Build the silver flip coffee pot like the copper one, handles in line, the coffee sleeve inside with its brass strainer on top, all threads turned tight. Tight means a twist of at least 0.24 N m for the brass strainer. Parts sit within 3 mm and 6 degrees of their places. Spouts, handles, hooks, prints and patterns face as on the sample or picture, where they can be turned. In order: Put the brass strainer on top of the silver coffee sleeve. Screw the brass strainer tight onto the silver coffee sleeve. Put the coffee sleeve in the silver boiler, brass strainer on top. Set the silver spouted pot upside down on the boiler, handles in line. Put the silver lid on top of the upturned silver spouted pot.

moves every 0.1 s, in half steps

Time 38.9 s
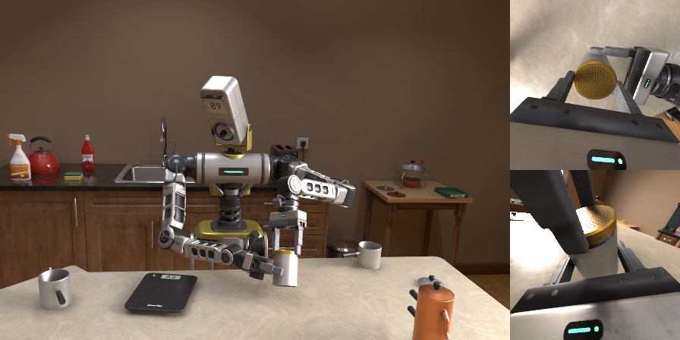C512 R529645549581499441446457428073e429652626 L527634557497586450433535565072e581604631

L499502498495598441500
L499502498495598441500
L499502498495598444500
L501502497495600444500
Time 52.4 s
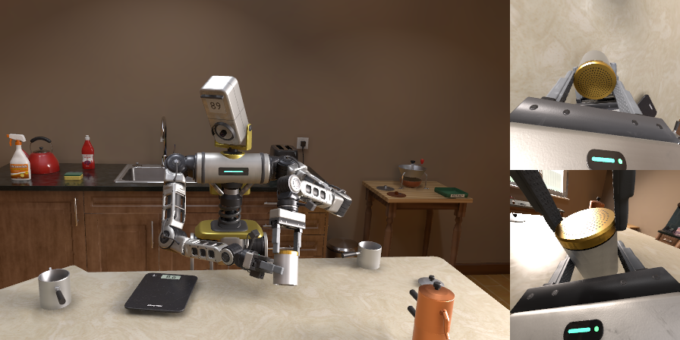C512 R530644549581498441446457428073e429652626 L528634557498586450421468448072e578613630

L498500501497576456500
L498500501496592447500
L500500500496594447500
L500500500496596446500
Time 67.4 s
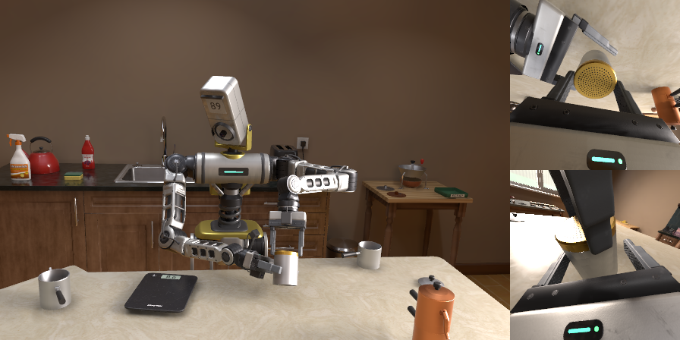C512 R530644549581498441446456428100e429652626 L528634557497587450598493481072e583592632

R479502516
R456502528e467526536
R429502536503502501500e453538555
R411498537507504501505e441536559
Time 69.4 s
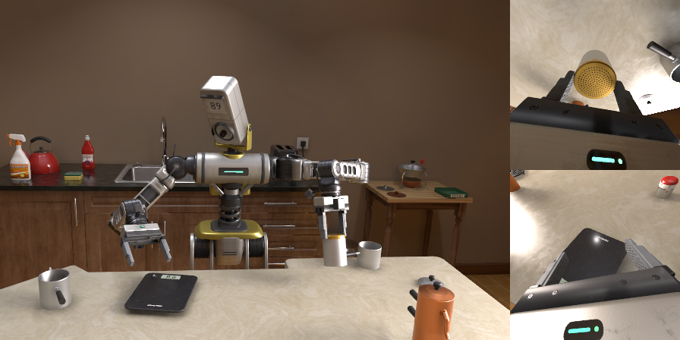C512 R424639547544550426418490444105e375644646 L568626579510596473581508558072e600588654

R384492488523516505500 L563486532509464509500
R384490488523516505500 L563488532509462509500
R385492489522518504500 L561488533509462509500
R385492489522518504500 L561486533511464508500
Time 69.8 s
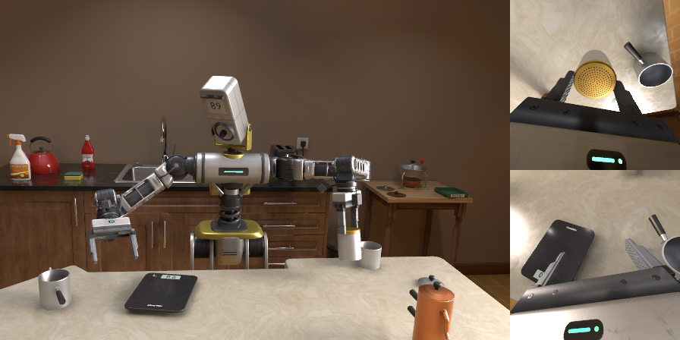C512 R400637544534564431412496453105e367634645 L582623586509598482561509579072e603588660

R385492489522518506500 L561486533510464510500
R386492491522518506500 L561488533509464509500
R389492492523516505500 L561488533509464509500
R393492492522516504500e502462465 L561486533509464509500
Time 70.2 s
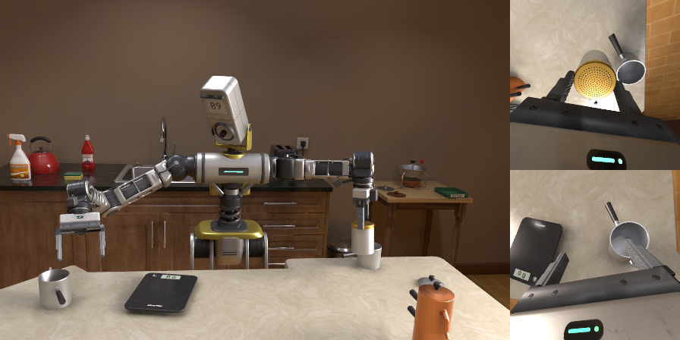C512 R375635542523576439407499464105e364624640 L594620593506599491537506593072e605588665

R412494493518514504500 L563486532509464509500
R436498496514510504500 L560486531509466509500
R464498497506506503500 L552488529508470507500
L540490524507476505500
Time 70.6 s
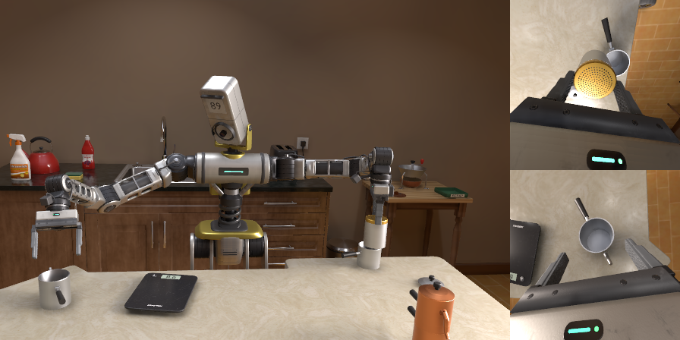C512 R361634540517582446404500471105e365618635 L607618600500600498513502599072e606588668

L523494513504486503500
hold
hold
L500500500500500500500
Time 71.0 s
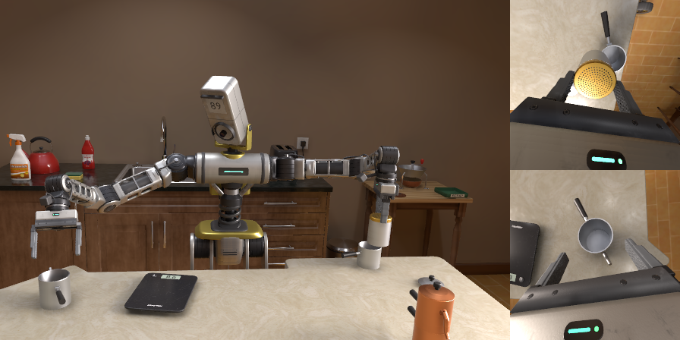C512 R361634540516582445404500471105e365618635 L610617601499600500506500600072e606588669

L500500500
hold
hold
R502516487 L494498515498500496500
R505534475 L489498531493500492500
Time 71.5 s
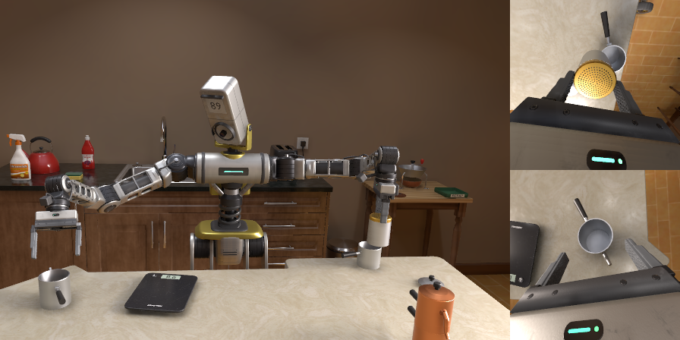C512 R361635539516582445404500471105e365619634 L609617602500600500506500600072e606588670

R508550464 L483496548489500488500
R509556461 L480498556486500487500
R509550466 L482504551490500490500
R506538474 L487514539493500492500
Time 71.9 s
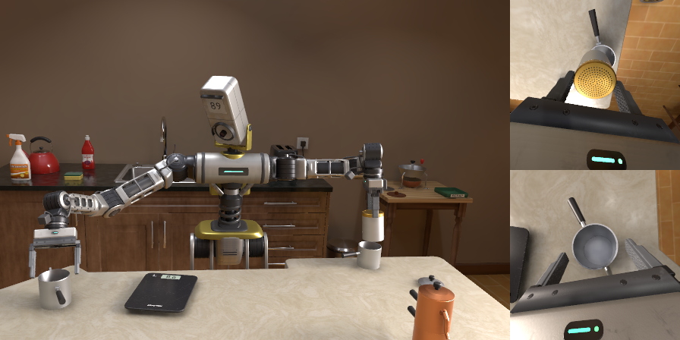C512 R363646532517582446404500471105e370621629 L606617613509599491507508599072e608591684

R506528481 L494522522
R504522486 L498526508499500498500
R502510492 L498518501
hold
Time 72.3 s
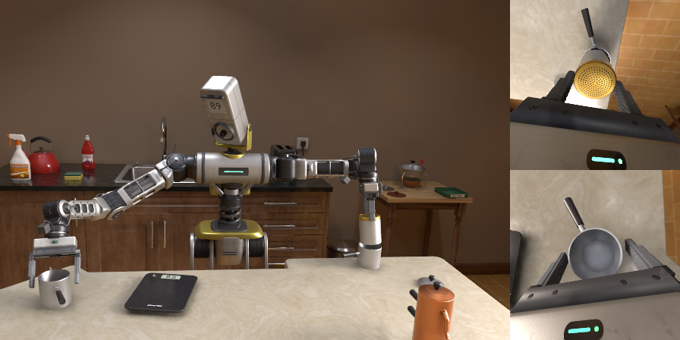C512 R364651529517582445404500471105e372622627 L605622616511599490507510599072e609592688

hold
R498500501500500500460
R498500501500500500460
R500500500500500500460
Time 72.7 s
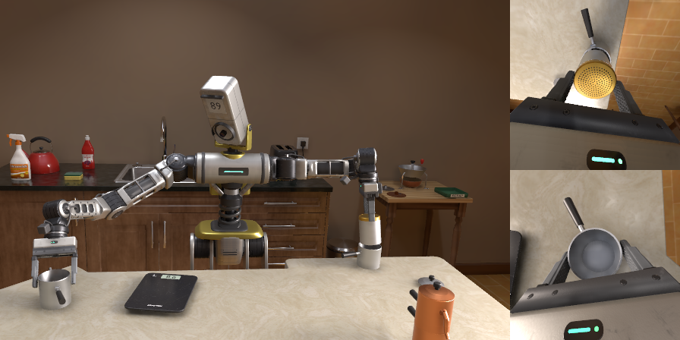C512 R364651529516582445404500471080e372622627 L605622616511599490507510599072e609592688

R500500500500500500460
R500500500500500500490
R500500500500500500490
R500500500500500500490
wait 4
L501506502
L501512502498500501500
L499514503
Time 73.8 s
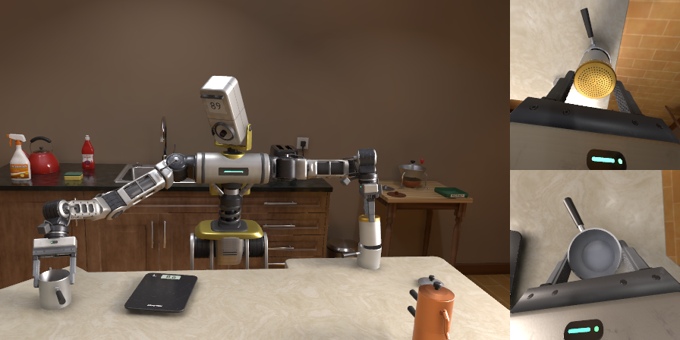C512 R364651529516582445404500471081e372622627 L605622616511599489507510599072e609593689

L499512503501500502500
L502510499508500507500
L508508493513500511500
L509506488514500513500
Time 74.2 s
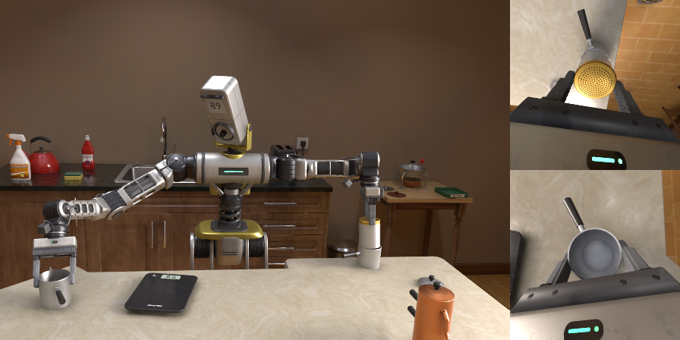C512 R364651529516582445404500471081e372622627 L605625616508599492507507600072e609593687

L509506488514500513500
L507504492509500509500
hold
L500502500
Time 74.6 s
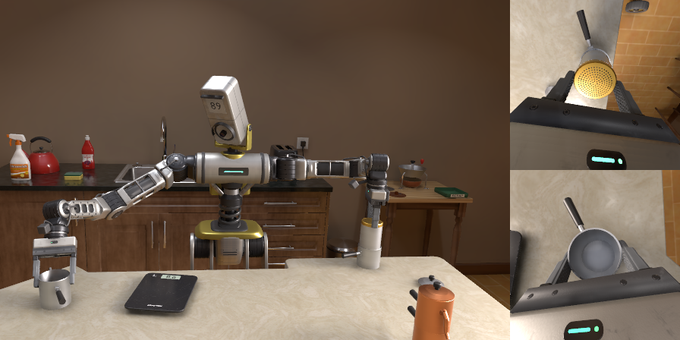C512 R364651529516582445404500471081e372622627 L607626614500600501506499600072e608592682

hold
L500504500
L500520500
L500538500
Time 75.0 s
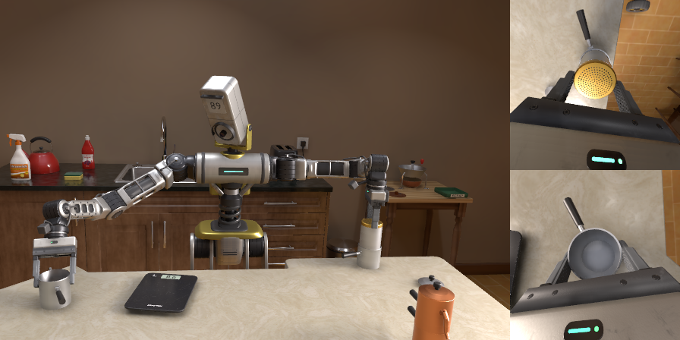C512 R364651529516582445404500471081e372622627 L607627614500600500506500600072e608592683

L500548500
L500552500
L500552500
L500548500
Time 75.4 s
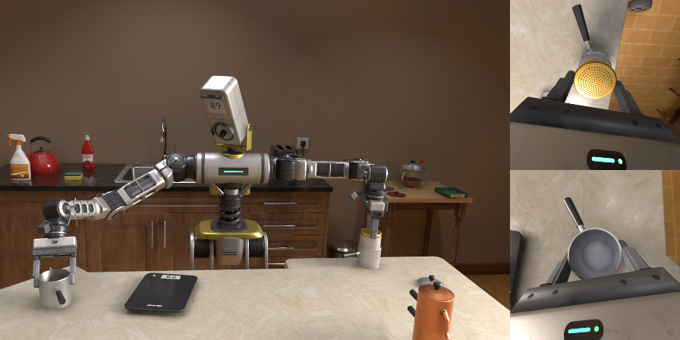C512 R364651529516582445404500471081e372622627 L607637614500600500506500600072e609594685

L500540500
L500530500
L500518500
hold
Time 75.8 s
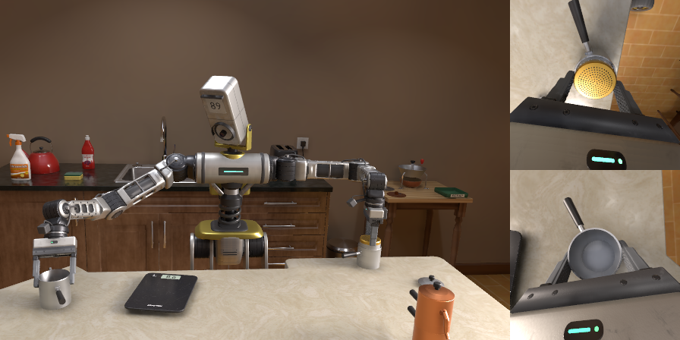C512 R364651529517582445404500471081e372622627 L607642614500600500506500600072e609595686

hold
R502474499 L499504498
R504448500499500498500 L499502498500500500528
R520424503497498495500
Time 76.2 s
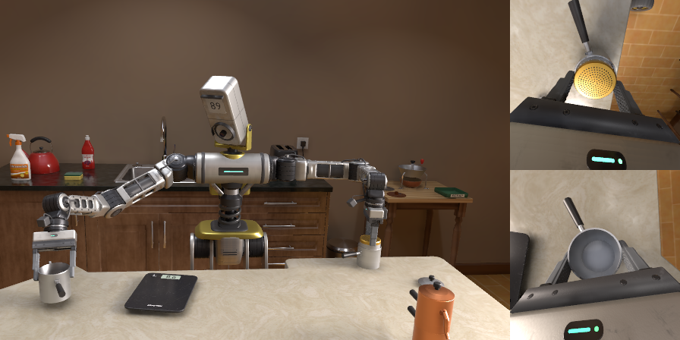C512 R364644529517582445404501471081e372620626 L607642614500600500506500600072e609595686

R540418506497496490500
R569430510494492481500e504504498
R597450516494490472500
R612468519494488467500
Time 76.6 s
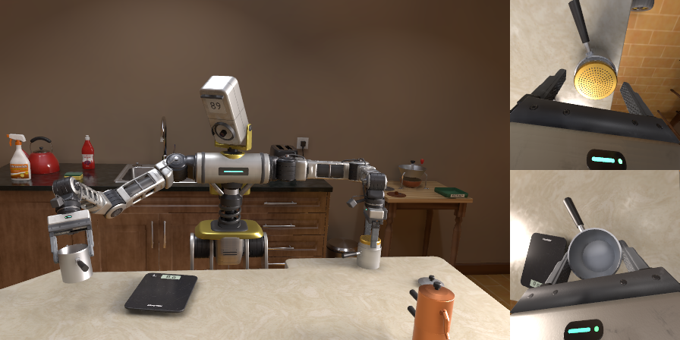C512 R381630532533576444407514465081e372620626 L607643614500600500506500600100e609595686

R618474520494488467500 L500496500
R621478521492488468500 L500480500
R620480519491488466500e523546505 L497460499498500501500
R616478521493488465500e530548502 L486444492497500506500
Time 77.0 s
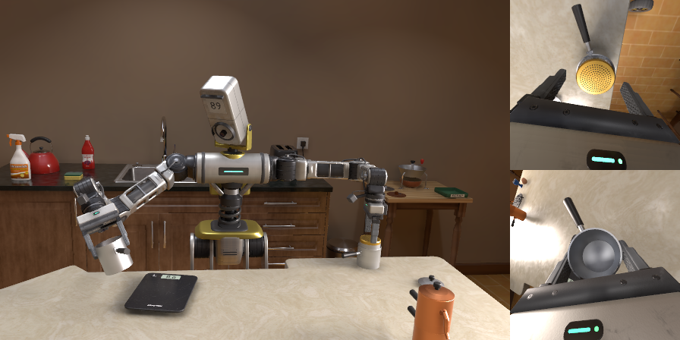C512 R403626536552564443415531458081e375629629 L606638614500600500506500600100e609594685

R616478521493488465500 L474440482496500514504e497486481
R616478521492488468500 L456448469494502522500e496486475
R616476521492488468500 L442460461489502526500e496488472
R616476521493488465500 L435468456488502529500
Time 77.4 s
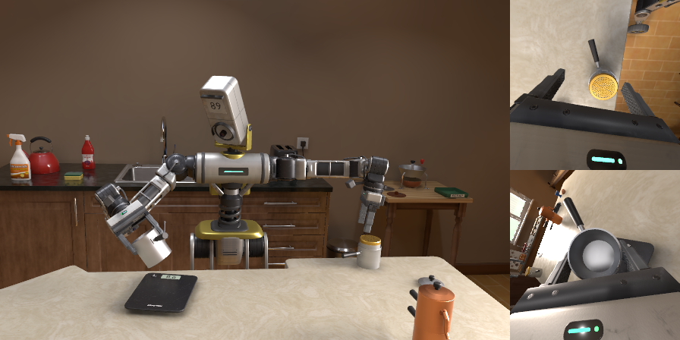C512 R431621542572544446431550448081e383638629 L596626607483598493507508599104e608592681

R616474521493488465500 L432470455489502531500
R614476522492488468500 L432470455488502532500
R614474522492488468500e564540500 L435470456488502532500
R613476523493488465500e572540502 L436470457488502532500
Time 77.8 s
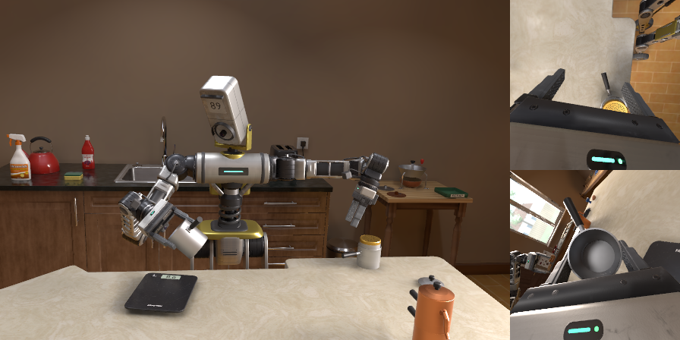C512 R455615547585522451450562440081e395647629 L582620597461591486505518598104e607591675

R613476523491488466500e574538503 L435468456488502532500
R613474523492488468500e575534505 L435468456489502531500
R613474523492488468500e581528506 L433468457489502531500
R610474522493488465500 L436468457488502532500
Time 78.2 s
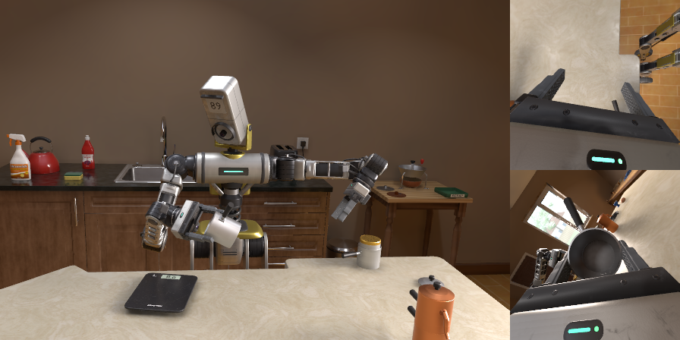C512 R479610552591497459471568432081e411654630 L568613587441578479502527596104e606591668

R609476525493488465500 L436466457488502532500
R609476525492488468500 L438466456488502532500
R608476523492490468500 L436466457488502532500
R605474522492490468500e595502517 L438466456488502532500
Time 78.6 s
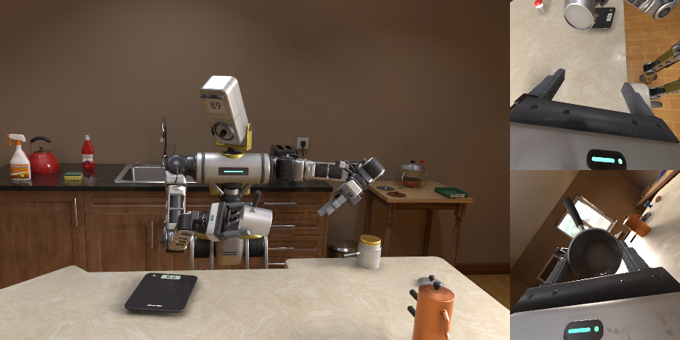C512 R503605557590473467494568427081e429657633 L554606578425560474496536593104e604592662

R599476524493490470500e594496518 L438464456489502531500
R581480520494490476500 L439466458489502531500
R560488513498494483500 L441468462488502529500
R531492506499496489500e519496501 L449482469491502521500e487506475
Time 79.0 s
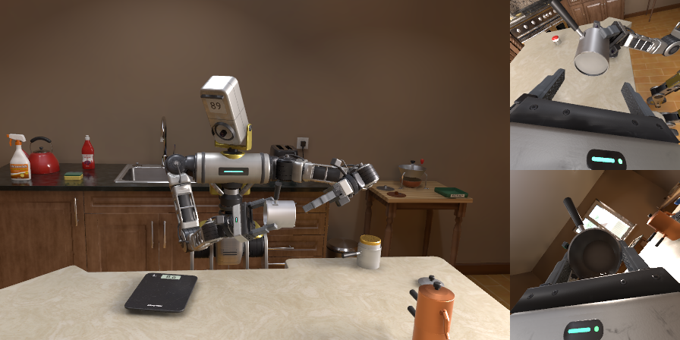C512 R517601561587458473508566425081e445656636 L543599570414543471490541591104e601595654

Re501500497 L459494479495500512500
R498500501 L476500490
hold
hold
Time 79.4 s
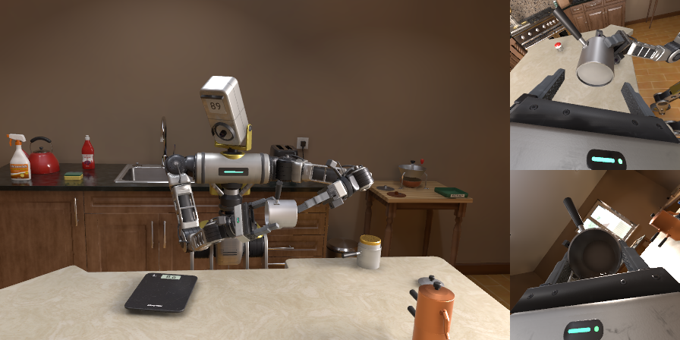C512 R518601561586457474510565425081e446656636 L538599567412538470488542590104e599595652

hold
L481508494
L459516488
L451520485
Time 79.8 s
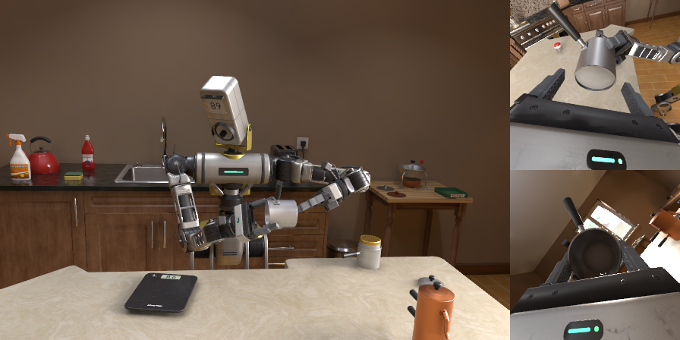C512 R518601561586457474510566425081e446656636 L532601565412538470488542590104e598596650

L457518487
L467516490
L476512493
L488506495
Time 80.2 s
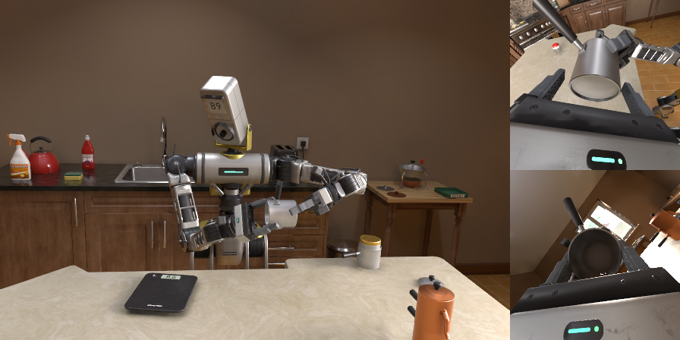C512 R518601561586457474510566425081e445656636 L526604563412538470488542590104e596597647

L495502498
hold
hold
L500500500499500498460
L500500500499500498460
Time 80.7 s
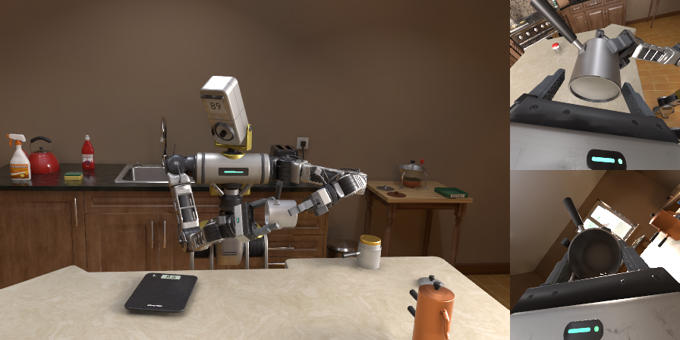C512 R518601561586457474510566425081e445656636 L526604563412538470488543590100e596597646

L500498500500500500460
L500498500500500500490
L500498500500498500490
L500500500500498500490
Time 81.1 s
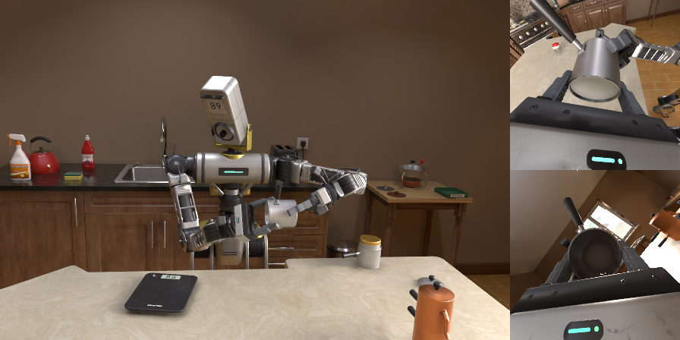C512 R518601561586456474511566425081e446656636 L526604563413539470488543590080e596597646

hold
hold
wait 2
R500500500500502500519
hold
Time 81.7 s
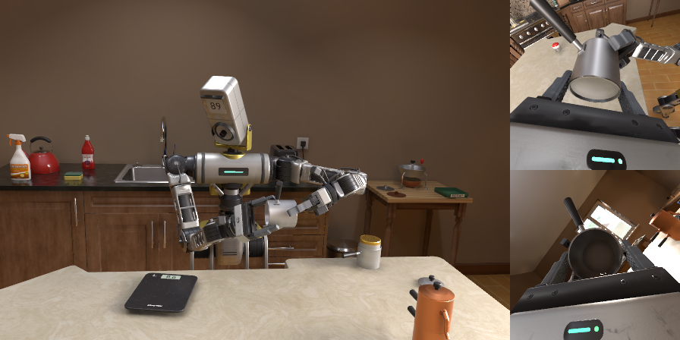C512 R518601561586457474510566425100e445656636 L526604563413538470488543590080e596597647

hold
hold
R490500499
R471500497
R449500494
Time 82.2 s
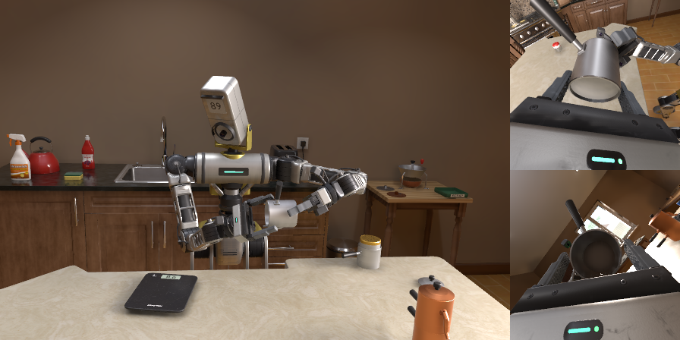C512 R516601561586457473510566425100e444656636 L526604563413538469487543590080e596597647

R429498491
R428488489
R442470493
R464456497 L513500502499502498500
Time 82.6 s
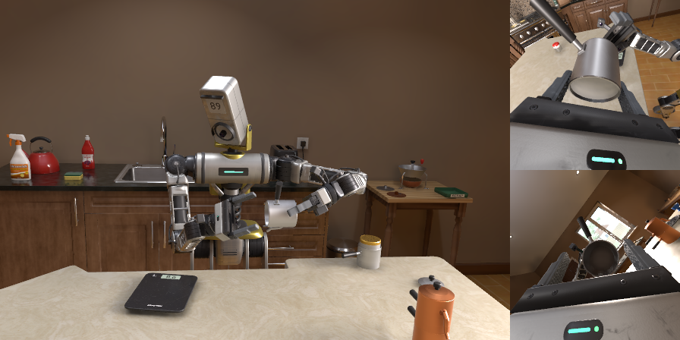C512 R502598559586457473510566425100e436657633 L526604563413538470487543590080e596597647

R484454500e493486479 L534502509501502493500
R496464500 L550506516500500484500
L555514522501502472500
L555516527502502465500
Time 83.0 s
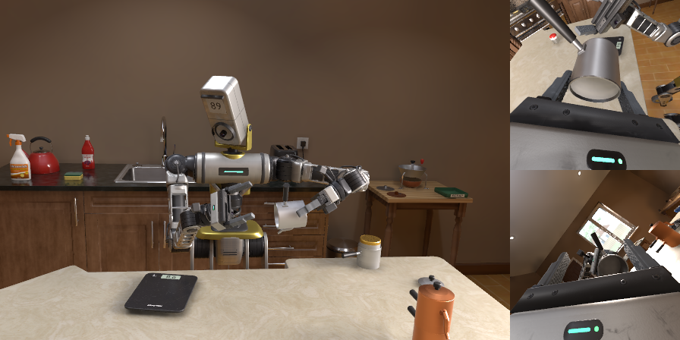C512 R500591559586457473510566425100e434655630 L535606566418549471494543590080e598594650

L557516526502502462500
L556516529502502462500
L556516529502504462500
L558516528502504462500
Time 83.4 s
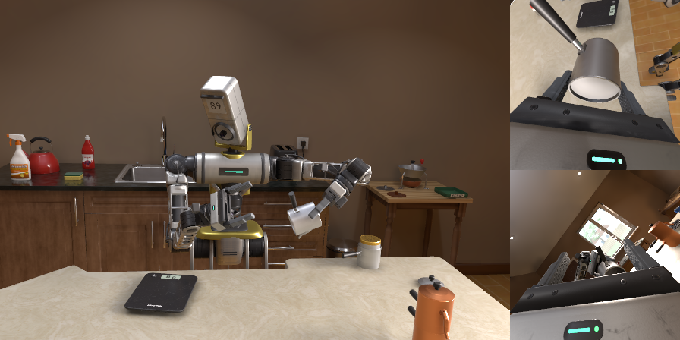C512 R500591559586457473510566425100e434655630 L547609572434570473507541591080e600590654

L560516527501502461500
L558514528501502461500e507480517
L559514529502502462500e507478521
L559514529502504462500
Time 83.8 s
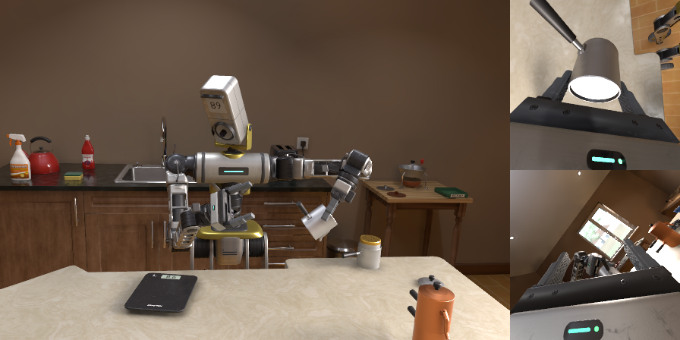C512 R500591559586457473510566425100e434655631 L558612577453585475519537591080e602586658

L560514527502504462500
L560510527502502462500
L560510527502502462500
L559510529502502462500
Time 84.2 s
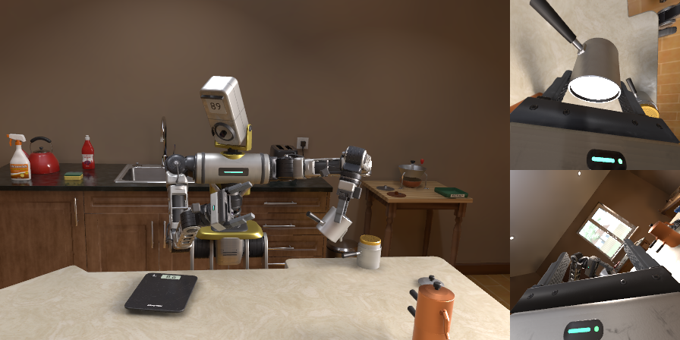C512 R500591559586457473510566425100e434655630 L572615584482596478531527591080e603584662

L561510528502502462500
L560510527501504461500
L560510527502504462500
L560508527502502462500
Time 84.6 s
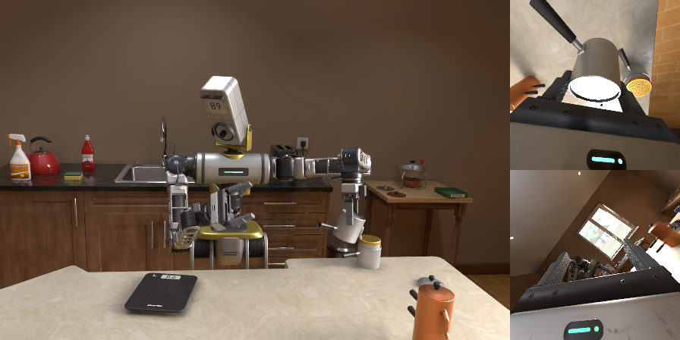C512 R500591559586457473510566425100e434655630 L583618590506598480538516591080e605585666

L561506528502502462500
L555506527501502463500
L549506523501502468500
L535502515502502478500
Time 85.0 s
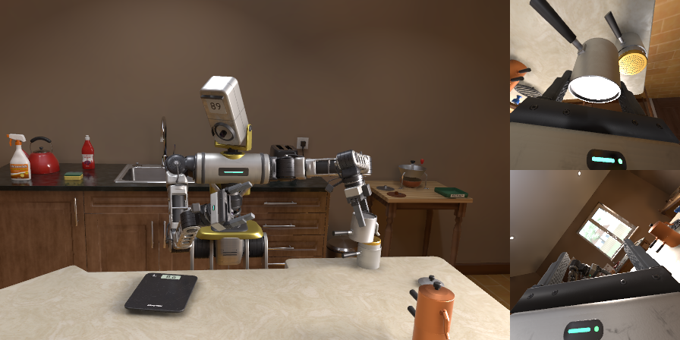C512 R500591559586457473510566425100e434655630 L597619596534592481543503590080e606586671

L517500507501500490500
L503500501501500497500
hold
hold
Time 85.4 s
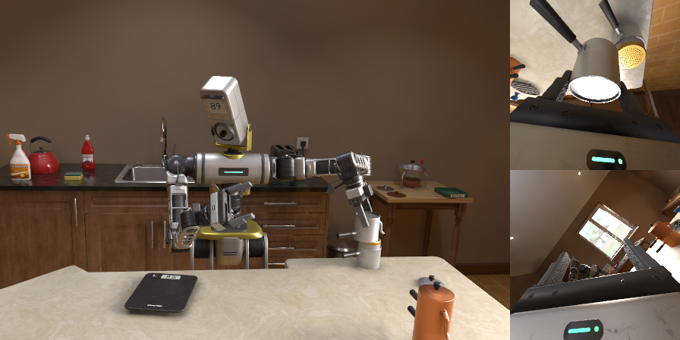C512 R500591559586457473510566425100e434655630 L599619597538591482543500590080e606586671

hold
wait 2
L505498518498500496500
L513498536495500491500
L522498557493500488500
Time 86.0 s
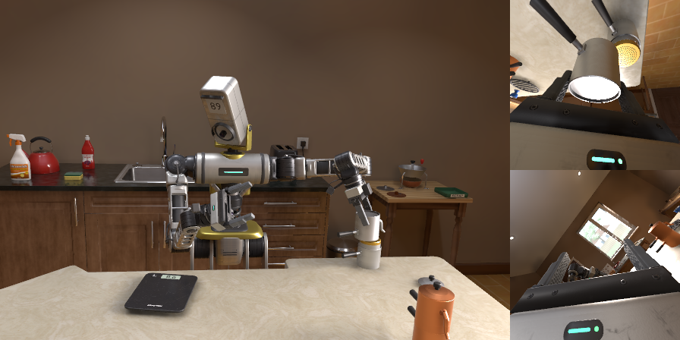C512 R500591559586457473510566425100e434655630 L601619602542588480543500590080e607587675

L526498565492500486500
L524502562492500486500
L518508550496498488500
L510518531499498494500
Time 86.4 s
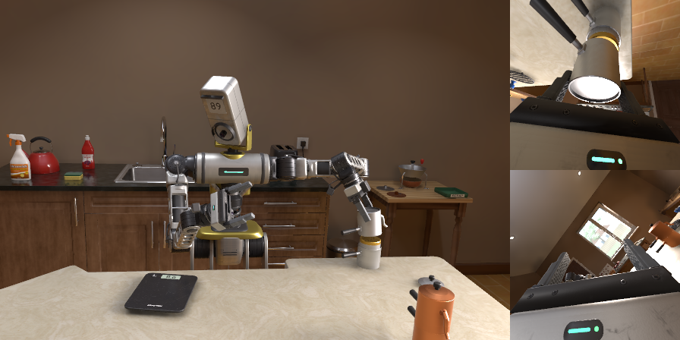C512 R500591559586457473510566425100e434655630 L605620614550583476543500590080e609592689

L505526513
L502518504499500498500
hold
hold
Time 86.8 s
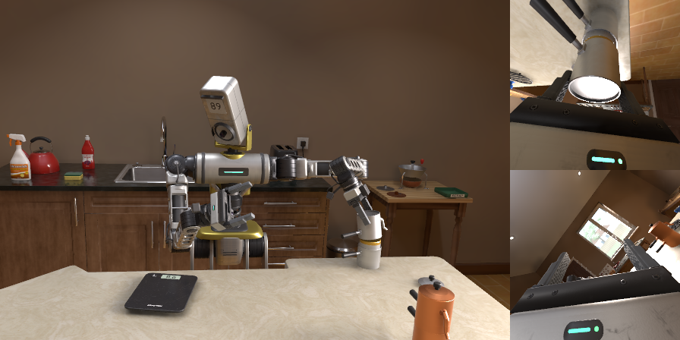C512 R500591559586457473510566425100e434655630 L605624615551583476543500590080e609594692

L500500500
hold
L502506499501500502500
L502512499
L504514498
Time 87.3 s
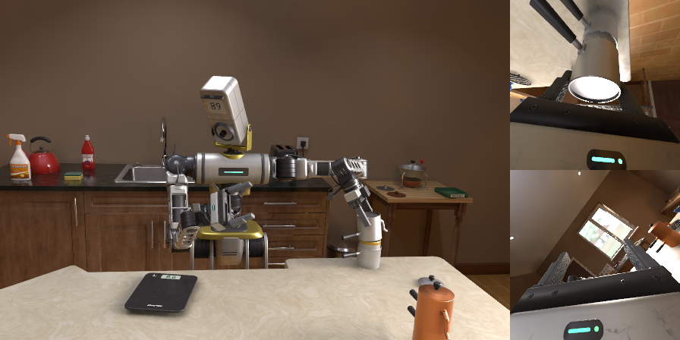C512 R500591559586457473510566425100e434655630 L606625615550583476543500590080e609594692

L505510497501500502500
L507508496505500509500
L509508495506500515500
L509508495507500517500
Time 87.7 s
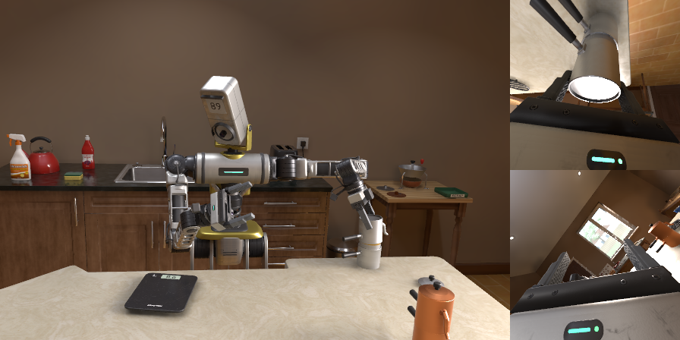C512 R500591559586457473510566425100e434655630 L607627614545587479543500590080e609594692

L507506496509500516500
L504502498506500511500
hold
hold
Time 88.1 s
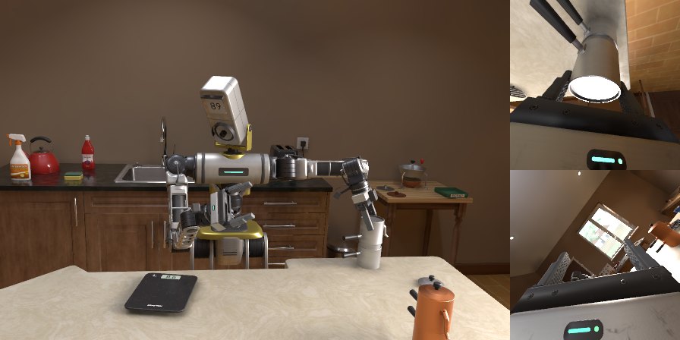C512 R500591559586457473510566425100e434655630 L608628614538591482543500590080e609593691

L500514500
L500528500
L498532501
R502500499 L500528500
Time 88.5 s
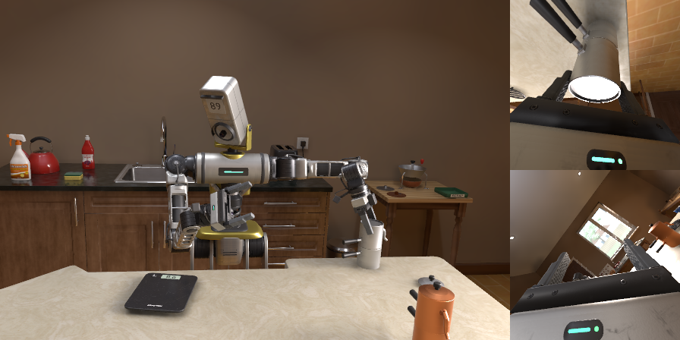C512 R500591559586457473510566425100e434655630 L608632613538590481543500590081e609594691

L500518500
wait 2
L501502502
L501490502
L500488500
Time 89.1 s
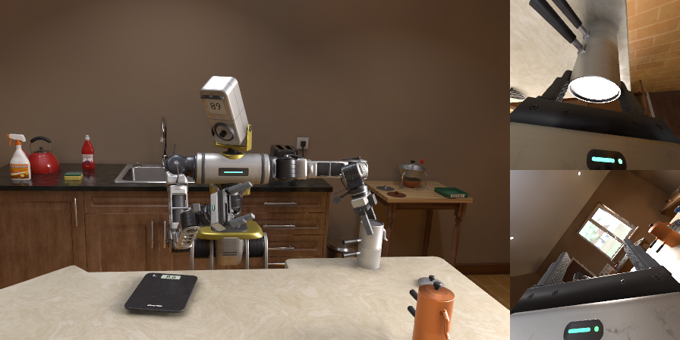C512 R500591558586457473510566425100e434655630 L608632614538591482543500590080e609594692

hold
L498494501
hold
hold
